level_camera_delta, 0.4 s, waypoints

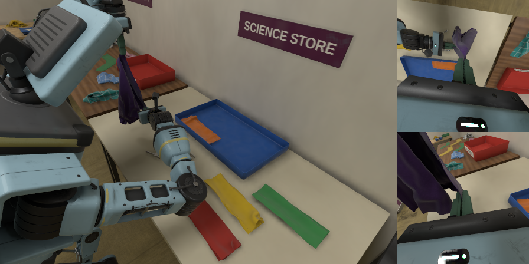R -223 547 854, -46 30 83, 87 -1 49, 2. L -281 284 855, 0 100 0, -52 0 86, 2. Base. Camera 714, 1 62 79, 100 -2 0

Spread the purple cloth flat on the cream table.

R507491487496499497498 L495497504500500500498 B500500500
